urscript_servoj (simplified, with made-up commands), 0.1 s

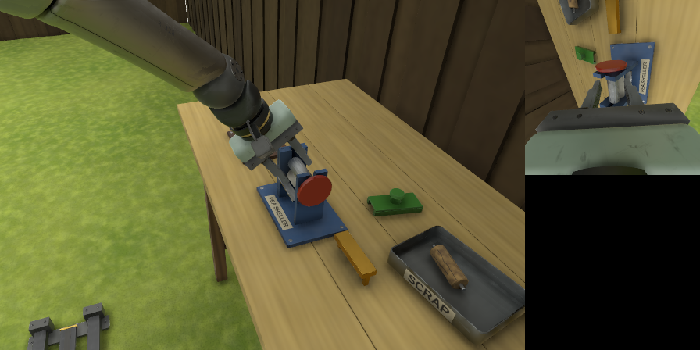R joints 13 36 31 100 -65 24 -26, 685 94 147, 57 0 -82, -82 0 -57, 42. Torso joints 518. Base. Camera 453 -414 544, 26 76 -60, 95 -33 -1
servoj([0.2204, 0.6323, 0.5384, 1.7512, -1.1387, 0.4196, -0.4612])
rq_move(158)
set_torso([0.518])
set_base([0.000, 0.000, 0.0000])

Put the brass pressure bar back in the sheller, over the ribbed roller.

servoj([0.3259, 0.6358, 0.5554, 1.7751, -1.1374, 0.3710, -0.5355])
